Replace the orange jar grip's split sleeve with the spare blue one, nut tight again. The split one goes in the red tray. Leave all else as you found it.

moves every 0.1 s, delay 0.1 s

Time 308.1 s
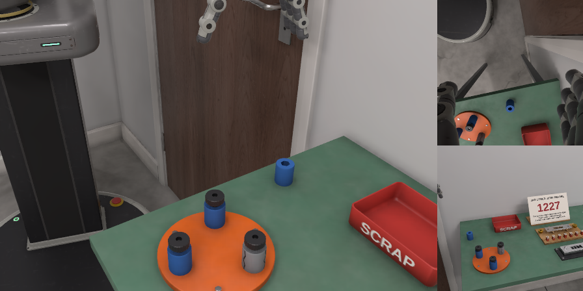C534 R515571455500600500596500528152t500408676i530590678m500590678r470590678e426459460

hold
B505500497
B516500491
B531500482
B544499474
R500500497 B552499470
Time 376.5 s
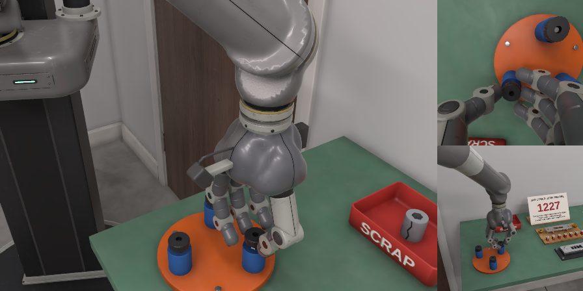C534 R513609360500600500449500586024t500477675i530516676m500525678r470517677e431487375

R499502500500521500500
R499502500500534500500e509491515
R498501500500546500500
R499501500499550500500
R499501500500551500500
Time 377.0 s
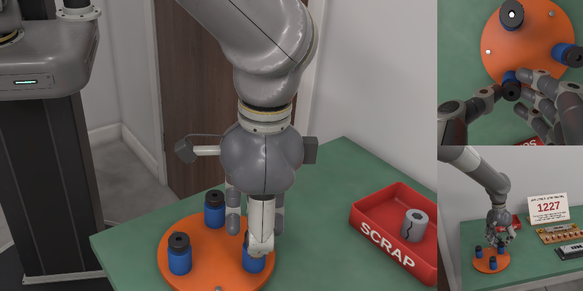C534 R513609360500600500510500599024t500477675i530516676m500525678r470517677e434483381

R499501501500553500500
R499501501500554500500
R499501501500553500500
R499501501500554500500
R500501501500554500500
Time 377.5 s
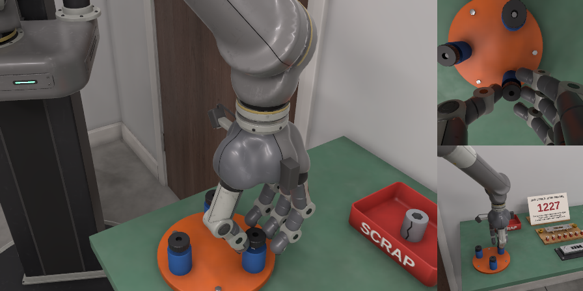C534 R512609360500600500590500543024t500477675i530516676m500525678r470517677e439480388

R500501501500553500500
R500501501500553500500
R500501500500554500500
R501501500500554500500
R501501500500553500500
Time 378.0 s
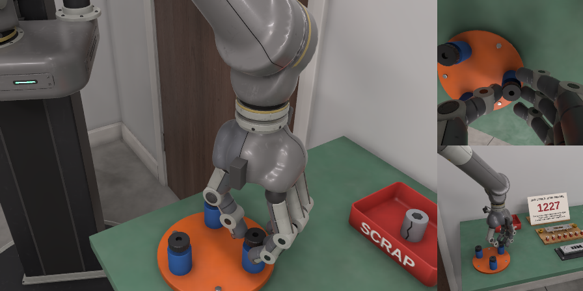C534 R512609361500600500582500443024t500477675i530516676m500525678r470517677e444478396

R501501500500554500500
R501501500500554500500
R501501500500554500500
R501501499500554500500
R501501499500554500500
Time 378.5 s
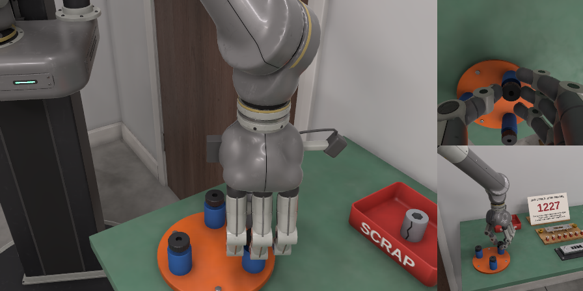C534 R513610361500600500492500400024t500477676i530516676m500524678r470517677e450477404

R500501499500553500500
R500501499500553500500
R500501499500554500500
R500501499500554500500
R500501499500554500500
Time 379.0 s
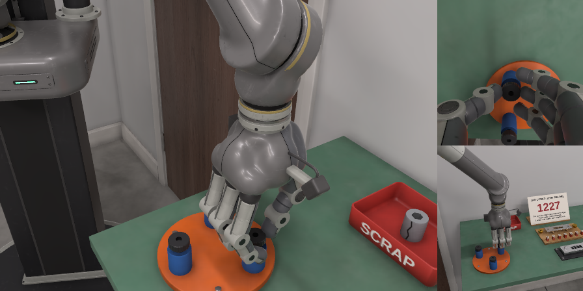C534 R513610361500600500410500456024t500477676i530516676m500524678r470517677e456478413

R500501499500554500500
R500500499500552500500
R500500499500535500500
hold
hold
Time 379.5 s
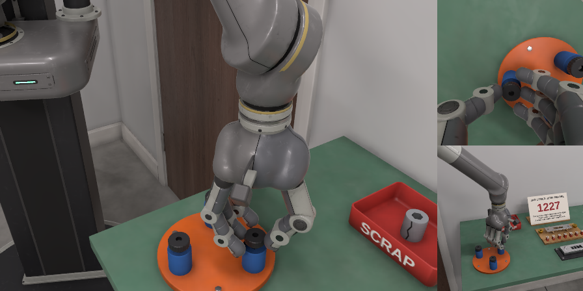C534 R513610360500600500407500538024t500477676i530516676m500524678r470517677e462481421

R499501500t500507498m500492498
R499501500500497500500t500503499m500496499
R499500500500493500500t500499500m500501500
R499500500500487500500t500498500i500502500m500502500r500502500
R499501500500476500500t500497500i500504500m500503500r500504500
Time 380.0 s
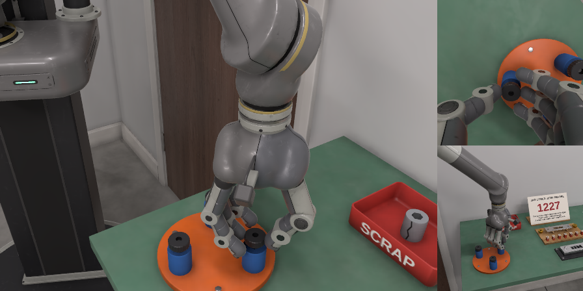C534 R513610360500600500405500530027t500475676i530516676m500526678r470517677e462481421

R499501501500465500500t500496500i500505500m500504500r500505500
R499500501500454500500t500495500i500508501r500508501
R500499500500447500500i500507501m500501500r500507501
R500499499500444500500t500498500i500506501m500499500
R500500500500444500500r500503501
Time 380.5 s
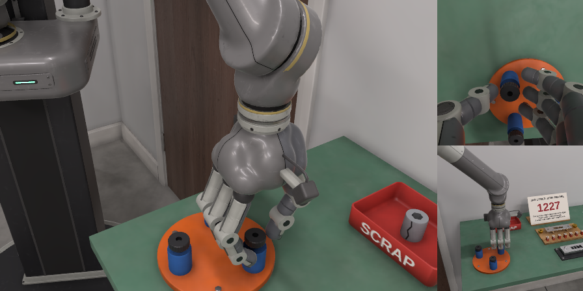C534 R513610360500600500413500450037t500470676i530525677m500529678r470526677e457479414

R500500500500444500500
R500500500500444500500
R500499500500444500500
R499499500501443500500
R499500500501443500500
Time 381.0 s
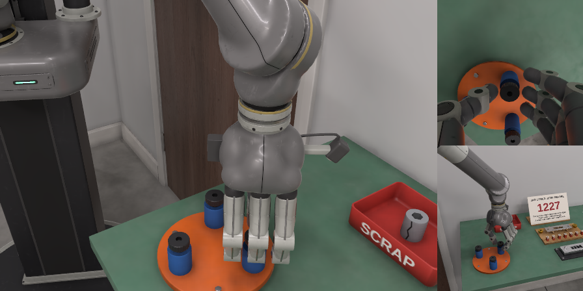C534 R513610360500600500506500400036t500470676i530528678m500528678r470528678e451477405

R500500500500444500500
R500500500500445500500
R500500500500447500500
R499500500500447500500
R499500500500446500500
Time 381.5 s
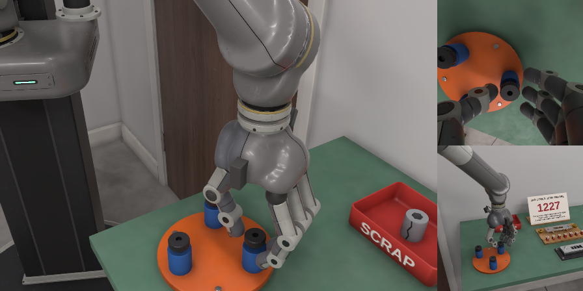C534 R513610360500600500591500458036t500470676i530528678m500528678r470528678e445478396

R500500500500446500500
R500500500500447501500
R500500500500447501500
R500500500500446500500
R500500500500447500500
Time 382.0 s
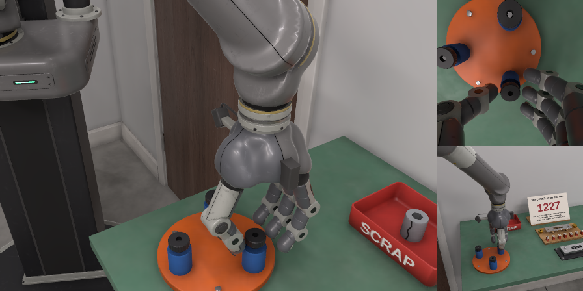C534 R513609360500600500581500558036t500470676i530528678m500528678r470528678e439480388

R499501500501449500500
R500500500501449500500
R500500500500449500500
R500500500500449500500
R500500500500448500500e491509485
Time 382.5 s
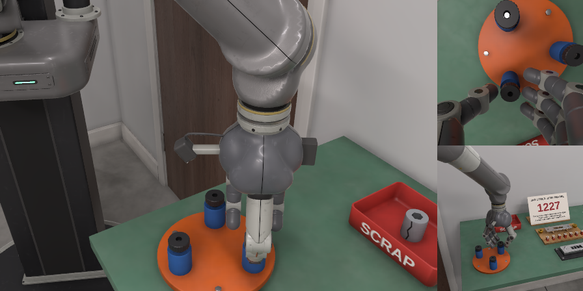C534 R513610361500600500494500600036t500470676i530528678m500528678r470528678e434483381

R499501500500452500500e485516476
R499501500500471500500e488514480
hold
hold
hold
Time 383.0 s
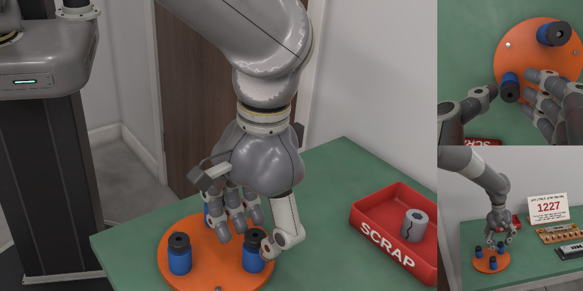C534 R513610360500600500442500581036t500470676i530528678m500528678r470528678e429489373

R501499499t500504500i500497500m500496500r500496500
R502499498500501500500t500505500i500490500m500490500r500495500
R502500499500502500500t500505500m500494500r500495500
R501500499500503500500t500505500i500496500m500501500r500495500
R500500499500505500500t500505500i500498500r500495500
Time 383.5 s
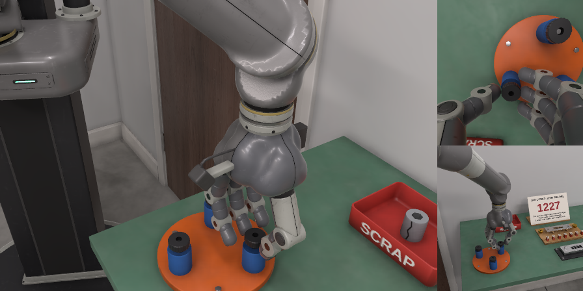C534 R513610360500600500443500582028t500474676i530519678m500525679r470523678e430489373

R500500499500508500500t500501500i500501500m500498499r500499500
R500500499499516500500t500504498i500498499m500494498r500499499
R499500500499525500500t500509497i500496499m500491498r500497499
R500500500500537500500t500512495i500494498m500489497r500495498e508490514
R500500500500547500500t500511496
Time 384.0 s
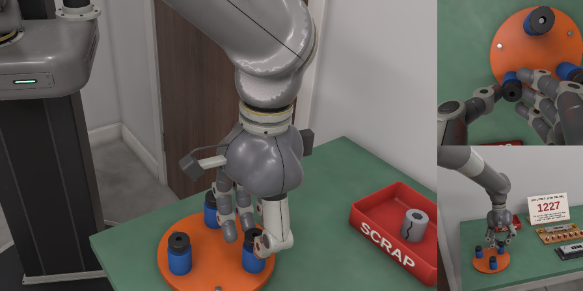C534 R513610360500600500474500596025t500478675i530517677m500526678r470519677e431488374

R500499501500550499500t500511496i500496499m500488497r500496499
R499499501500550499500
R500499501500550500500
R501499501500551500500m500487497
R501499501500552500500
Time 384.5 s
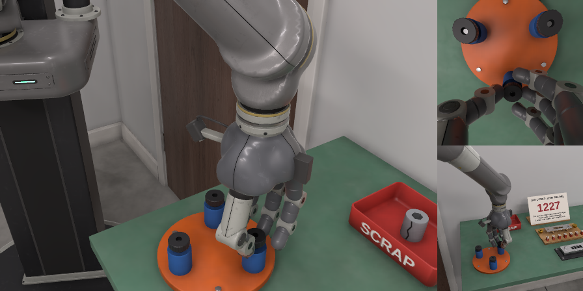C534 R512610360500600500565500576024t500479675i530512676m500526678r470514676e435483382

R501499501500553500500
R501499501499553500500
R502499501499553500500
R502499500500553500500
R502499500500553500500
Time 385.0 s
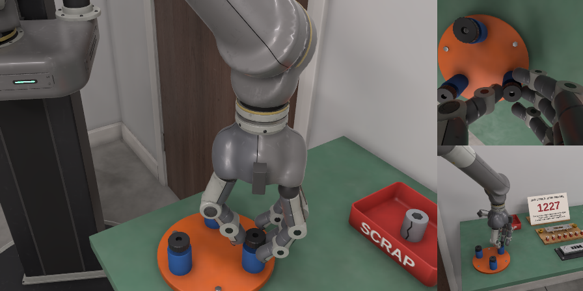C534 R512610361500600500599500483024t500478675i530512676m500525679r470514676e440479390

R502499500500553500500
R502499500500554500500
R502499499499554500500
R502499499499553500500
R501499499500553500500
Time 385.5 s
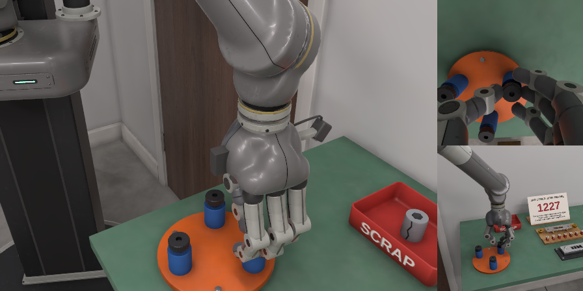C534 R513610361500600500535500406024t500478675i530512676m500525679r470514676e446478398

R501499498500553500500
R501499498500553500500
R501499498499553500500
R501499498499554500500
R500499498500554500500
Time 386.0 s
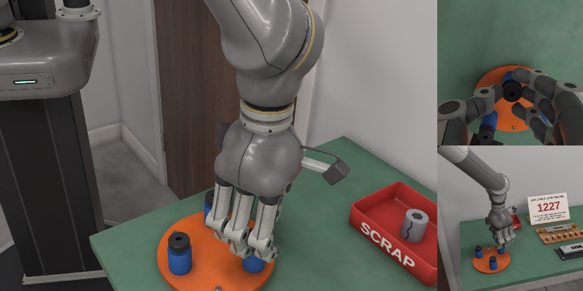C534 R513610361500600500437500422024t500478675i530512676m500526679r470514676e452478406

R500499498500553500500
R500499498500553500500
R500499499500553500500
R500499499500553500500
R500498499499537500500
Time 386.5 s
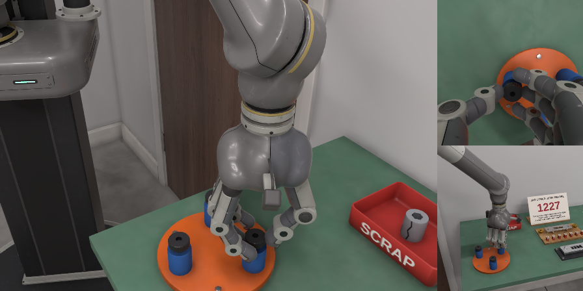C534 R513610360500600501401500515024t500479675i530512676m500526679r470514676e458480415

R500498500499515500500i500499500m500486496r500499500
hold
hold
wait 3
R500497501
hold
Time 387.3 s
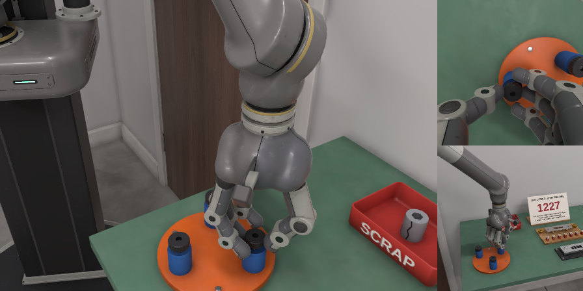C534 R513610360499600500407500538024t500479675i530511675m500526679r470513676e461480418

hold
R499497501500499499500t500507498m500490497
R498497501500497499500t500502500m500498500
R498498501500493500500t500499500i500501500m500501500r500501500
R498498501500487500500t500498499i500503500m500503500r500503500
R499499501500476500500t500497499i500504500m500504499r500504500
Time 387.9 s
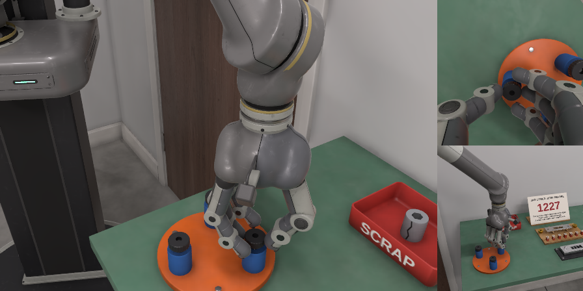C534 R513609360500600500405500530027t500477676i530511675m500527680r470513676e460480418

R499500500500465500500t500496500i500508501m500505500r500508501
R499500500500455500500t500493500i500512502m500503500r500511502
R499500500500447500500i500512502m500499499r500510501
R499500500500444500500t500497500r500507501
R500500500500444500500i500505501m500498499
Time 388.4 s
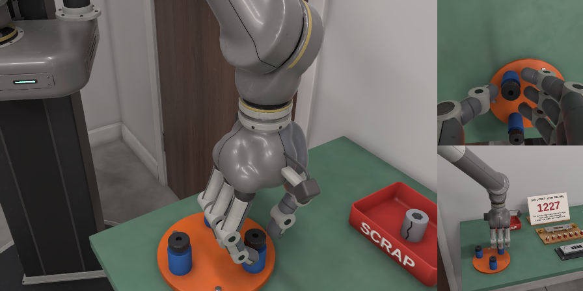C534 R513609361500600500413500450038t500470676i530525677m500530679r470526677e455478412

R500500500500444500500
R500500500500444500500m500499500
R499500500500445500500
R499500500500446500500
R500499500500446501500
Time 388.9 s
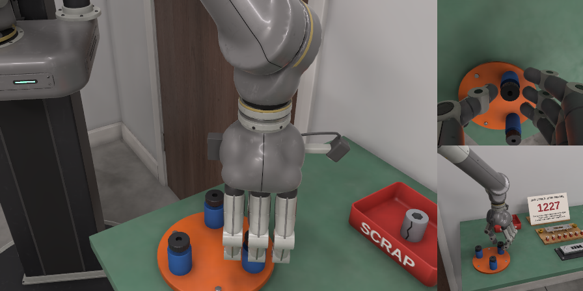C534 R513609361500600500504500400036t500469676i530528678m500529678r470528678e449477403

R500500500501446501500
R500500499501447500500
R499500499500446500500
R499500500500446500500
R500500501500447500500
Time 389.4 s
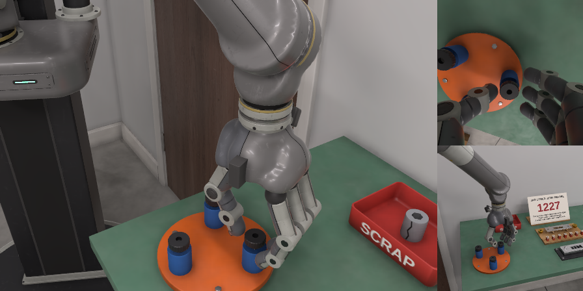C534 R513609360500600500589500454036t500469676i530528678m500529678r470528678e443478394

R500500500500446500500
R500500500500446500500
R500500500500447500500
R500500500500449501500
R500500500500449501500
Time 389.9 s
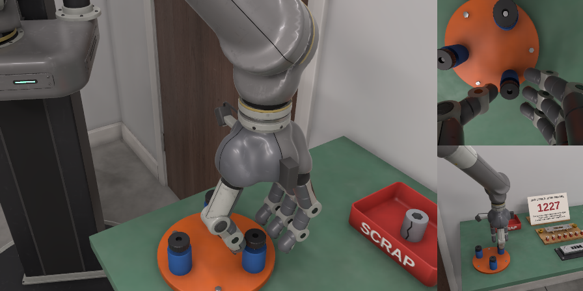C534 R513609360500600500584500554036t500469676i530528678m500529678r470528678e438480386

R500500500500449500500
R499500500500449500500
R499501500500449500500
R500501500501449500500e487515478
R500501501501448501500e479526465
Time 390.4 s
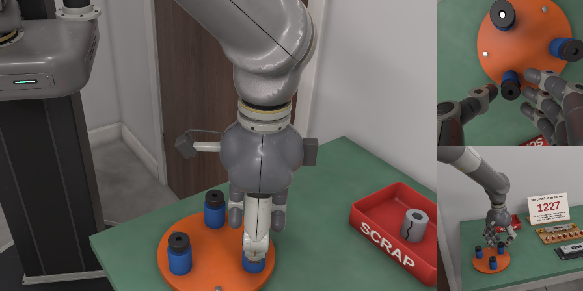C534 R513609361500600500500500600036t500469676i530528678m500529678r470528678e434484380

R499500499500448500500e476534461
R500499499500465500500e483525474
R500500500500488500500
hold
hold
